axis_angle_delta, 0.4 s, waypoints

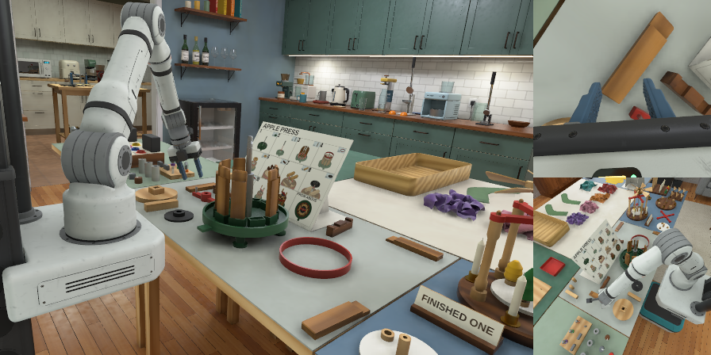R 486 375 59, 32 -4 -95, 67 -70 25, 52. Base. Camera -151 -797 428, 63 73 -26, 77 -63 7

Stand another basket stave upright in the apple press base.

position: 1.7 0.5 0.1; rotation: -0.20 0.39 0.90 33.0
base: 0.0 0.0 0.0
